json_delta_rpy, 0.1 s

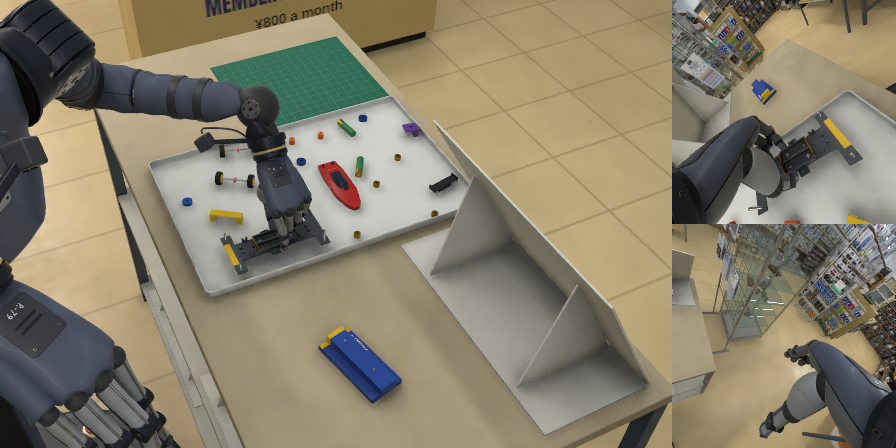R 472 -189 468, 0 0 -100, 100 0 0, 96, tips 15 -12 123, 21 106 124, 4 106 125, -13 107 122, -28 104 102. L 290 416 39, 0 0 -100, -77 64 0, 21, tips 15 -22 124, 15 -71 125, 6 -44 64, -9 -41 57, -21 -41 52. Base. Camera 789 -418 1010, -30 65 -70, 91 42 0

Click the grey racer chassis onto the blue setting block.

{"left": {"position": {"x": 11.9, "y": -10.3, "z": 8.0}, "rotation": {"roll": 0.0, "pitch": 0.0, "yaw": -4.1}, "grip": 0.06}, "base": {"forward": 0.1, "left": 0.0, "turn_left": 0.0}}
